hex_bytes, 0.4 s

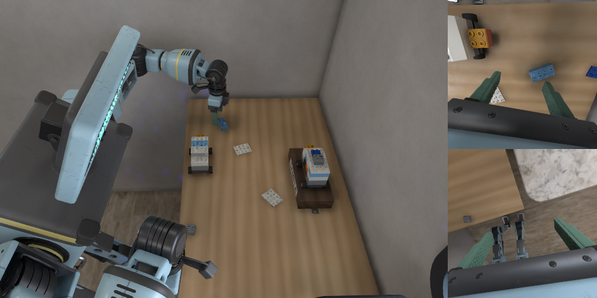R -107 771 295, 0 100 0, -6 0 -100, 110. L -24 958 1051, 0 100 -2, 23 2 97, 76. Base. Camera 1066, 0 74 67, 100 0 0

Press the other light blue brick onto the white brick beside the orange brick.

8008008008008008000007A7A319B27FF7FF2E4471800800800
